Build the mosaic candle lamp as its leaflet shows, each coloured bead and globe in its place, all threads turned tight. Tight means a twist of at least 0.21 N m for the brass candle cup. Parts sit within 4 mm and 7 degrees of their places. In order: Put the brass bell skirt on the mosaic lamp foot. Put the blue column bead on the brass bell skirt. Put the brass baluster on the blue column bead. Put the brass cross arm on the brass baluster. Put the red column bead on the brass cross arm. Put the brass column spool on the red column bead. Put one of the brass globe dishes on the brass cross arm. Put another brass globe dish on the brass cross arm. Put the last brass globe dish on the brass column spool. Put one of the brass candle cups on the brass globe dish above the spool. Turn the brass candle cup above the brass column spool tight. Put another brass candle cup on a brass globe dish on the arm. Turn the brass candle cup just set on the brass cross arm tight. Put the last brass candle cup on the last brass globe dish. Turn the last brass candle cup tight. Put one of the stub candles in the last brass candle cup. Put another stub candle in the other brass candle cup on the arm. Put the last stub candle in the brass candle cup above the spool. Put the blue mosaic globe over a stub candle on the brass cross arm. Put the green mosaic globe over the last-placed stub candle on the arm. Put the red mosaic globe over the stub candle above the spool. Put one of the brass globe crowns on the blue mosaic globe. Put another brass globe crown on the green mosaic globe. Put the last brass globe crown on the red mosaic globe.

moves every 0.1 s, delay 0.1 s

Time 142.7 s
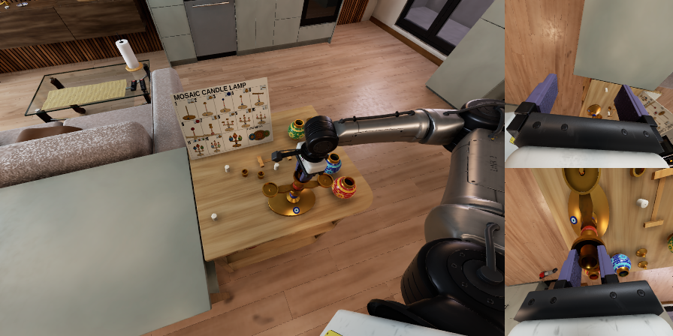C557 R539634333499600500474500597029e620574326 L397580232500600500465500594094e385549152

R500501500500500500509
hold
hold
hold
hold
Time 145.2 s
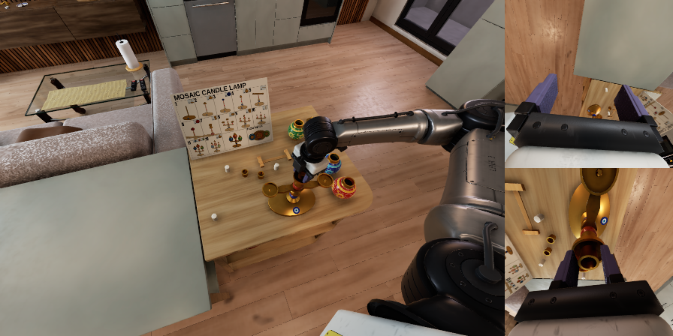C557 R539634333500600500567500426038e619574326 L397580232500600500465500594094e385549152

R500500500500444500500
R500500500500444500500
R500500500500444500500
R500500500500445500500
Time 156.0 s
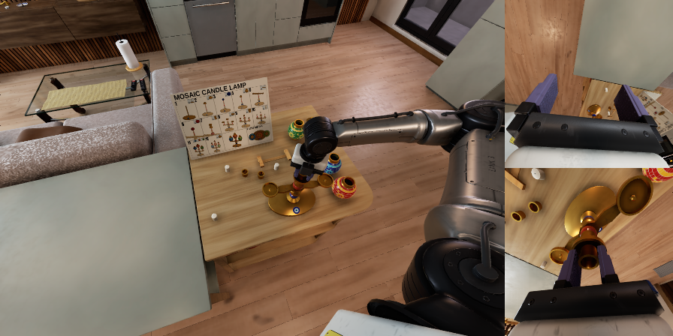C557 R539634333500600500590500457030e619574326 L397580232500600500465500594094e385549152

R501500500500556500500
R501500500500556500500
R501500500500555500500
R501500500500555500500
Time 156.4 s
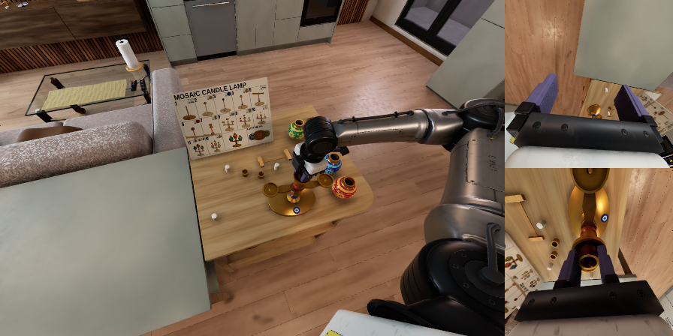C557 R539634333500600500519500402030e620574326 L397580232500600500465500594094e386548152

R501500500500555500500
R501500500500556500500
R501500500500556500500
R501500500500556500500
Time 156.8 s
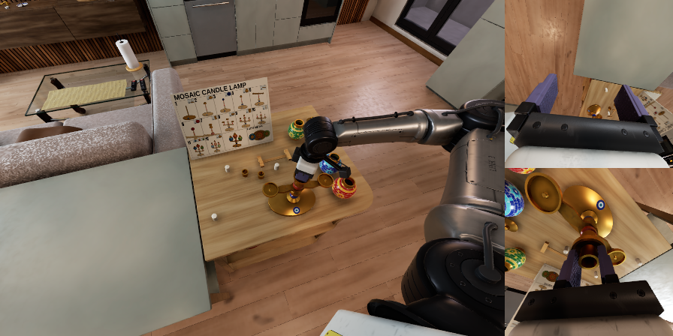C557 R539634333500600500441500419030e620574326 L397580232500600500465500594094e386548152

R501500500500556500500
R501500500500555500500
R501500500500555500500
R501500500500556500500
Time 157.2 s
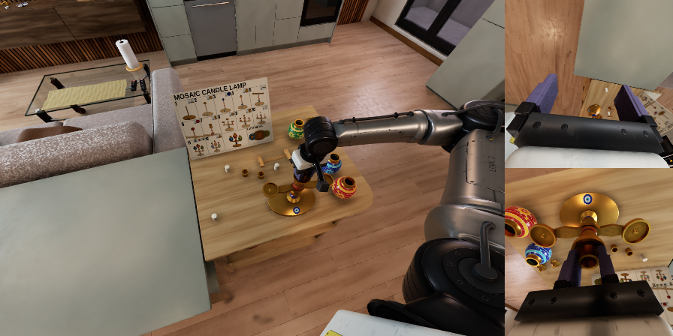C557 R539634333500600500401500488030e620574326 L397580232500600500465500594094e386548152

R500500500500556500500e500496502
R500500500500555500500
R500500500500555500500
R500500500500556500500
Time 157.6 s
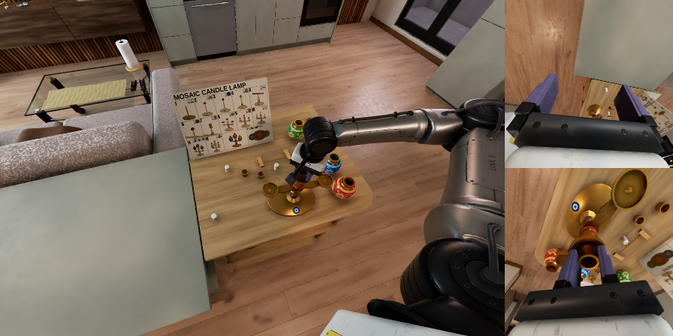C557 R539634333500600500424500565030e619574326 L397580232500600500465500594094e385549152

R500500500500556500500
R500500500500543500500
R500500500500521500500
hold
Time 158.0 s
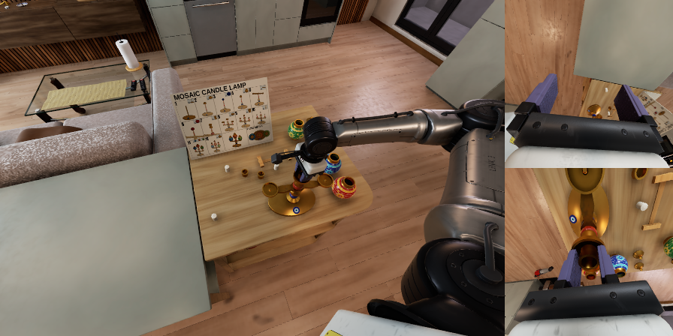C557 R539634333500600500474500596030e619574326 L397580232500600500465500594094e385548152

hold
R500500500500500500510
R500500500500500500508
hold
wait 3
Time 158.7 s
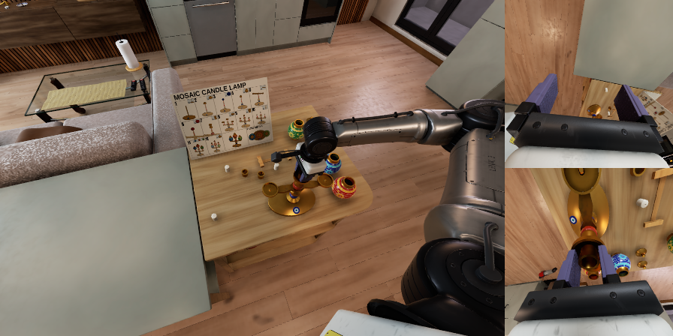C557 R539634333500600500474500597038e619574326 L397580232500600500465500594094e385548152

R500500500500496500500
R500500500500477500500
R500500500500457500500
R500500500500447500500
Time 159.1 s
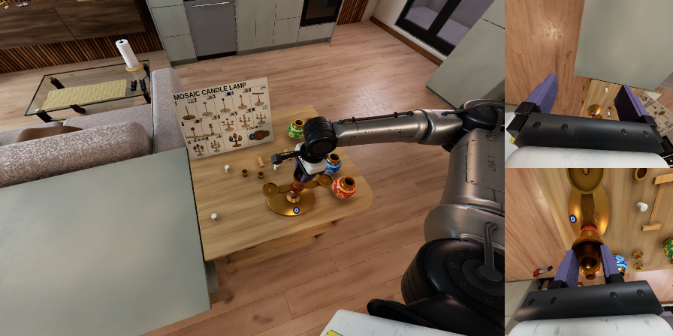C557 R539634333500600500453500588038e619574326 L397580232500600500465500594094e385548152

R500500500500444500500
R500500500500444500500
R500500500500445500500
R500500500500445500500
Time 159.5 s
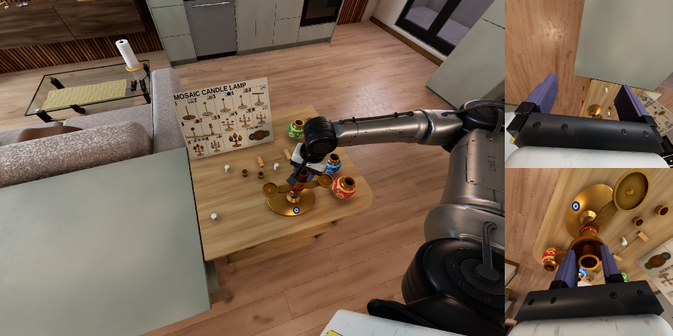C557 R539634333500600500403500526038e620574326 L397580232500600500465500594094e385548152

R500500500500444500500
R500500500500444500500
R500500500500445500500
R500500500500445500500
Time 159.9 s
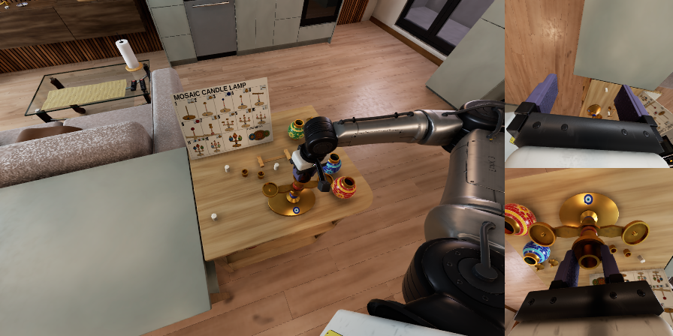C557 R539634333500600500416500446038e620574326 L397580232500600500465500594094e385548152

R500500500500445500500
R500500500500444500500e498497502
R500500500500444500500
R500500500500445500500
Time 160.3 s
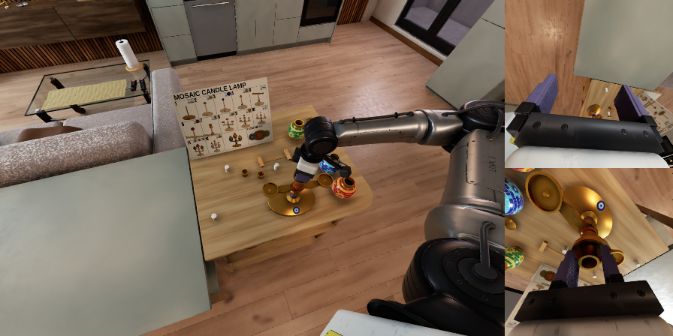C557 R539634333500600500472500404038e620574326 L397580232500600500465500594094e385548152

R500500500500445500500
R500500500501444500500
R500500500501444500500
R500500500500445500500
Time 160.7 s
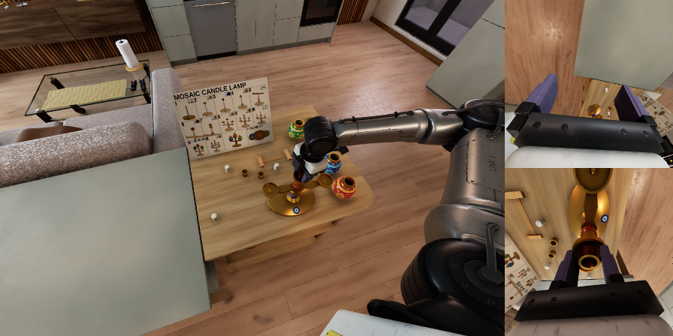C557 R539634333500600500560500420038e620574326 L397580232500600500465500594094e385549152

R500500500500445500500
R500500500500444500500
R500500500500444500500
R500500500500445500500
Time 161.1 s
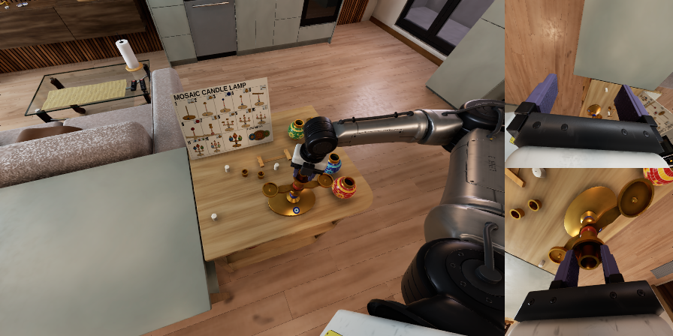C557 R539634333500600500598500479038e620574326 L397580232500600500465500594094e385549152

R500500500500445500500
R500500500500444500500
R500500500500444500500
R500500500500444500500e500497501
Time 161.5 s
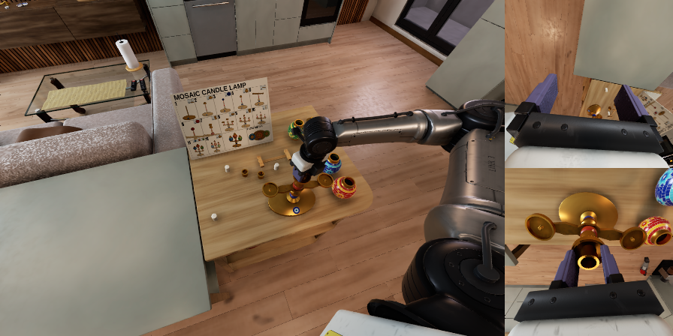C557 R539634333500600500575500566038e619574326 L397580232500600500465500594094e385549152

R500500500500448500500
R500500500500468501500
R500500500500488500500
hold
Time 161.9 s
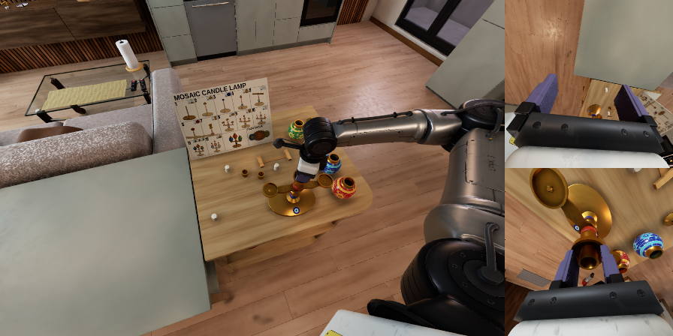C557 R539635333500600500525500597038e619574326 L397580232500600500465500594094e385549152

R500500500
R500500500500501500463
hold
hold
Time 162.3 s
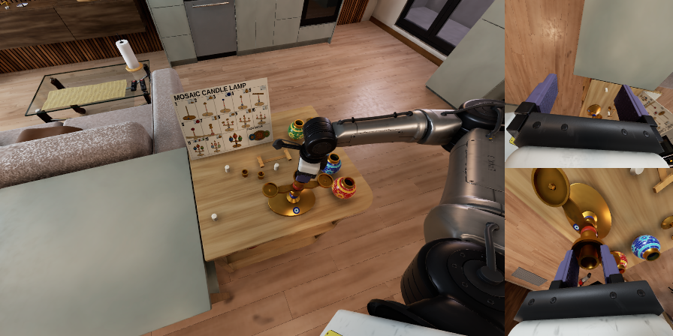C557 R539635333500600500525500597038e619574326 L397580232500600500465500594094e385549152

R500500500
hold
hold
R500500500500504500500
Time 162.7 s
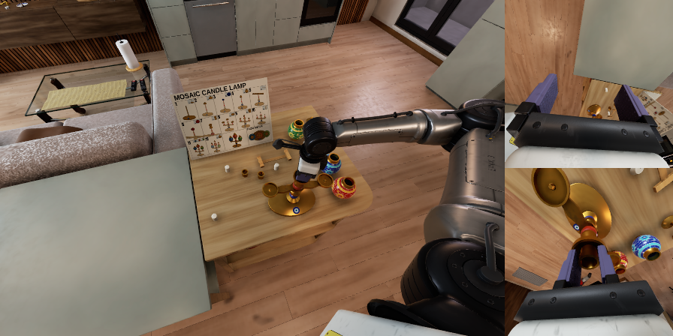C557 R539635333500600500525500597030e619574326 L397580232500600500465500594094e385549152

R500500500500523500500
R500500500500543500500
R500500500500553500500
R500500500500555500500
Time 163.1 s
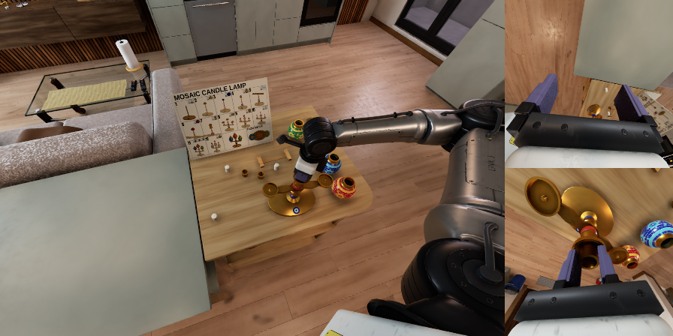C557 R539635333500600500563500578030e619574326 L397580232500600500465500594094e385549152

R500500500500556500500
R500500500500555500500
R500500500500556500500
R500500500500556500500
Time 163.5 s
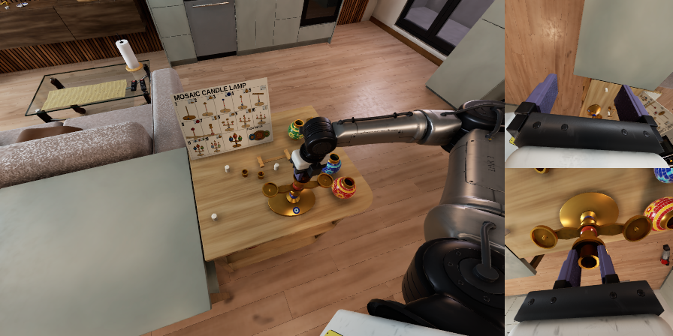C557 R539635333500600500600500507030e619574326 L397580232500600500465500594094e385549152

R500500500500555500500
R500500500500555500500
R500500500500556500500e500497501
R500500500500556500500
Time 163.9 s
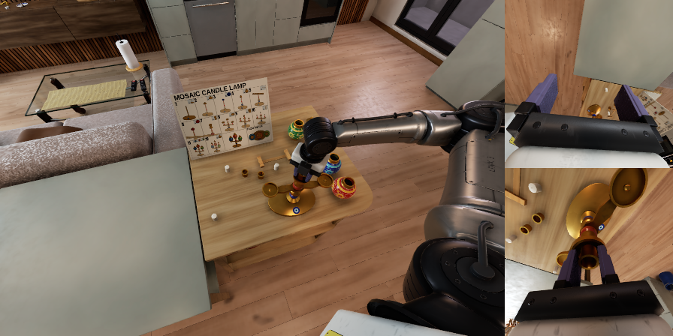C557 R539635333500600500573500431030e619574326 L397580232500600500465500594094e385549152

R501500500500556500500
R501500500500556500500
R501500500500555500500
R500500500500555500500
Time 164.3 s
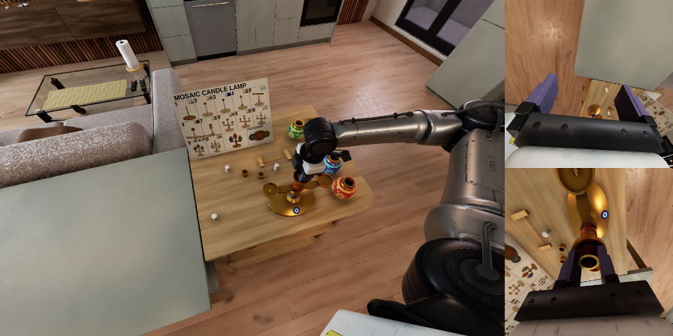C557 R539635333500600500499500400030e620574326 L397580232500600500465500594094e385549152

R500500500500556500500
R500500500500556500500
R501500500500556500500
R501500500500555500500
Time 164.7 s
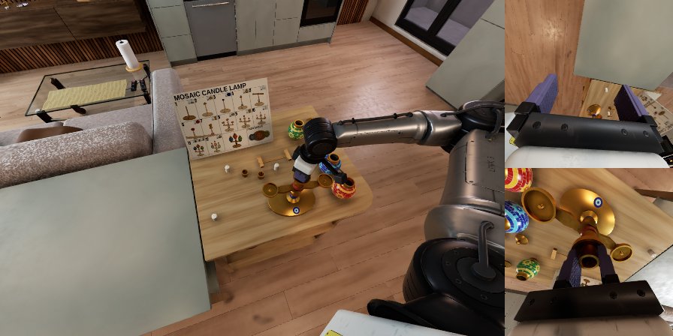C557 R539635333500600500433500426030e620575326 L397580232500600500465500594094e385549152

R501500500499555500500
R500500500499556500500
R500500500500556500500
R500500500500555500500e500497501
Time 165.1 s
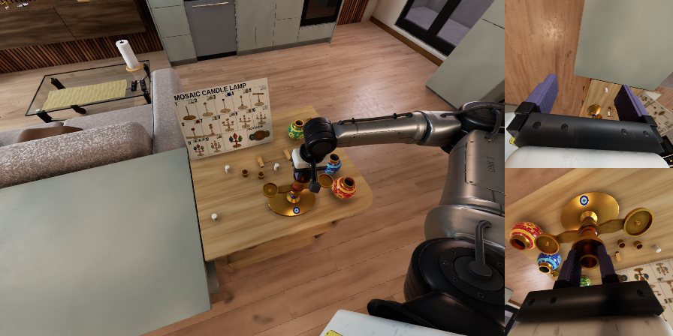C557 R539635333500600500400500509030e620575326 L397580232500600500465500594094e385549152

R500500500500556500500
R501500500500556500500
R501500500500556500500
R500500500500552500500
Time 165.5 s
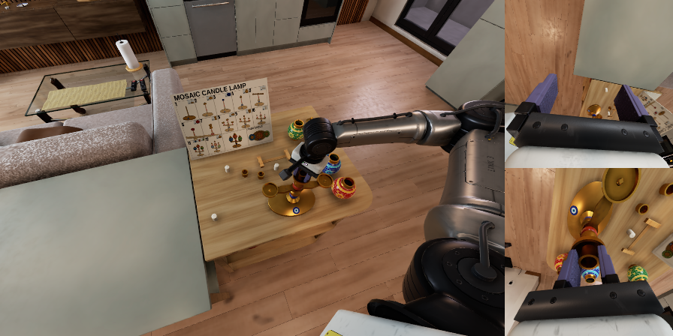C557 R539635333500600500439500579030e620575326 L397580232500600500465500594094e385549152

R500500500500533500500
hold
hold
hold
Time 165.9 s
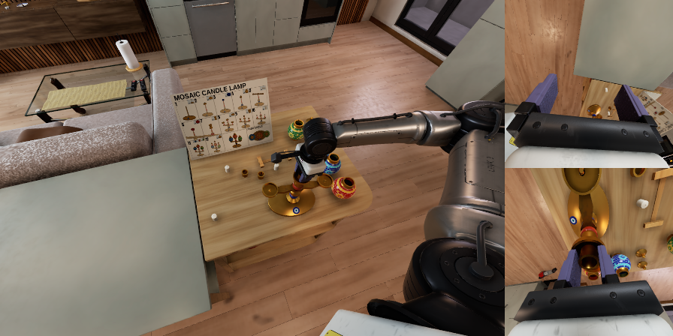C557 R539635333500600500474500597030e620575326 L397580232500600500465500594094e385549152

R500500500500500500510
R500500500500500500508
hold
hold
R500500500500488500500
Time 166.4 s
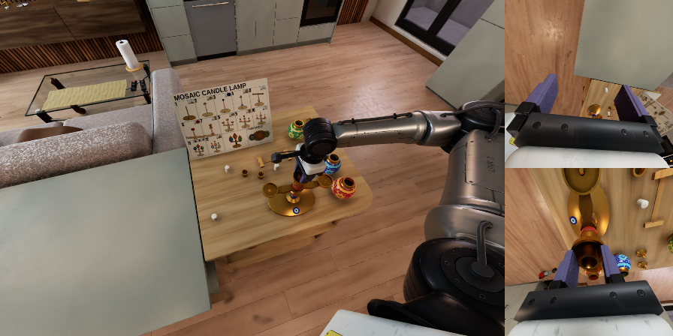C557 R539635333500600500474500597039e620575326 L397580232500600500465500594094e385549152

R500500500500467500500
R500500500500453500500
R500500500500448500500
R500500500500447500500
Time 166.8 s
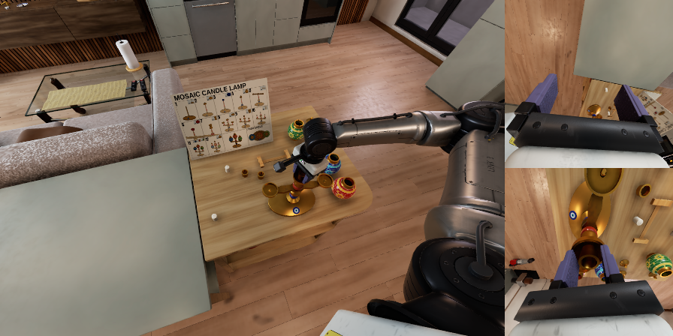C557 R539635333500600500431500572038e620575326 L397580232500600500465500594094e385549152

R500500500500447500500
R500500500500447500500
R500500500500447500500
R500500500500447500500
